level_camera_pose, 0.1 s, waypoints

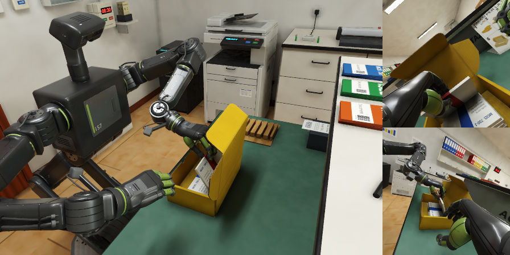R -123 503 510, 13 85 51, 75 -42 51, 47, tips 15 16 124, 21 78 126, 4 78 125, -13 78 122, -27 81 109. L 26 537 694, 45 84 -30, -71 54 46, 7, tips 15 -37 123, 20 -59 125, 3 -58 124, -13 -58 122, -27 -57 109. Base. Camera 1460, -2 52 85, 100 5 0
R469626378513585551575458551047t500500500i500500500m500500500r500500500l500500500 L507634424545584470429554546007t500500500i500500500m500500500r500500500l500500500 B500500500

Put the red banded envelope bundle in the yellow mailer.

R470626377513585551575458551047i500501500 L505639424540588474426548548021t500510500i500493500m500493501r500492500l499489500
